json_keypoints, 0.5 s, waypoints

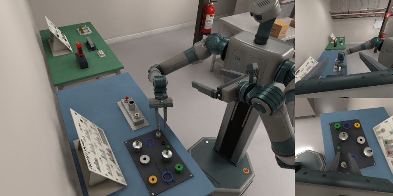R 573 -182 132, 28 38 -88, 81 -58 0, 31. L 547 37 577, -24 -92 -31, -97 22 9, 128. Base. Camera 1185 405 1076, -50 -57 -65, -75 66 -1
{"right": {"points": [539.4, -227.1, 237.6, 552.0, -166.8, 131.6, 593.0, -196.3, 131.8]}, "left": {"points": [575.6, 147.9, 613.8, 475.2, 53.8, 583.1, 619.0, 21.1, 570.0]}, "base": [0.0, 0.0, 0.000]}

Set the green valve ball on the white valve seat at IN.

{"right": {"points": [554.5, -164.7, 149.4, 556.6, -102.8, 43.6, 602.2, -124.6, 43.8]}, "left": {"points": [575.3, 148.1, 613.8, 475.0, 53.9, 583.1, 618.8, 21.3, 570.2]}}
